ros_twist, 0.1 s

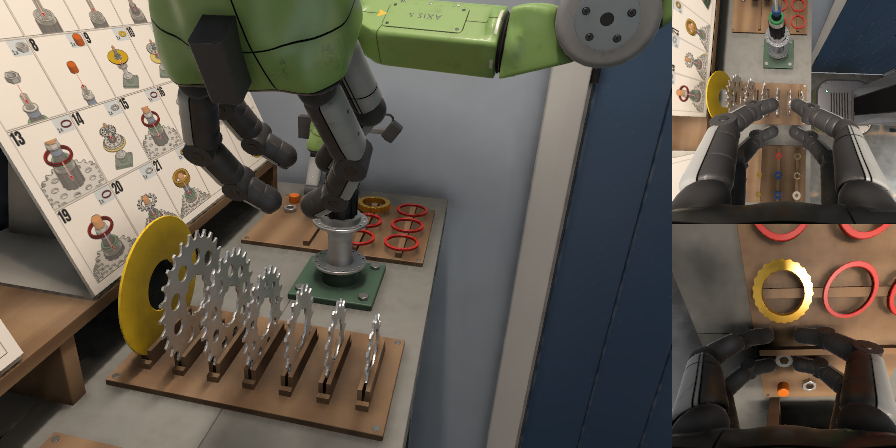R 572 -276 -3, 0 0 -100, 0 100 0, 18, tips 19 -17 130, 18 17 130, -18 17 130, -18 -17 130. L 497 128 190, 0 -53 -85, -100 0 0, 12, tips 18 14 147, 18 -14 146, -18 -14 146, -18 14 146. Base. Camera 397 435 300, 22 -89 -41, -97 -24 2

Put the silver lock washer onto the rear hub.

right_twist: {linear: {x: 0.000, y: 0.000, z: 0.000}, angular: {x: 0.00, y: 0.00, z: 0.00}}
right_gripper: {position: 0.013}
right_thumb: {thumb_x: 0.000, thumb_y: 0.000, thumb_z: 0.000}
right_index: {index_x: 0.000, index_y: 0.000, index_z: 0.000}
right_middle: {middle_x: 0.000, middle_y: 0.000, middle_z: 0.000}
right_ring: {ring_x: 0.000, ring_y: 0.000, ring_z: 0.000}
left_twist: {linear: {x: 0.000, y: 0.000, z: 0.000}, angular: {x: 0.00, y: 0.00, z: 0.00}}
left_gripper: {position: 0.012}
left_thumb: {thumb_x: 0.000, thumb_y: 0.000, thumb_z: 0.000}
left_index: {index_x: 0.000, index_y: 0.000, index_z: 0.000}
left_middle: {middle_x: 0.000, middle_y: 0.000, middle_z: 0.000}
left_ring: {ring_x: 0.000, ring_y: 0.000, ring_z: 0.000}
cmd_vel: {linear: {x: 0.000, y: 0.000}, angular: {z: 0.00}}
